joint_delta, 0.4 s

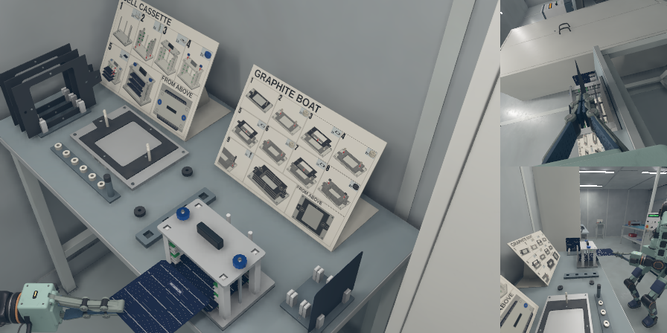R joints -36 52 2 112 93 -92 74, 528 34 87, 56 -83 0, -1 -1 -100, 0. Torso joints 324. Base. Camera 146 -544 1135, 59 39 -70, 56 -83 1

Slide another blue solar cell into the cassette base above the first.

R505504496485495504493500
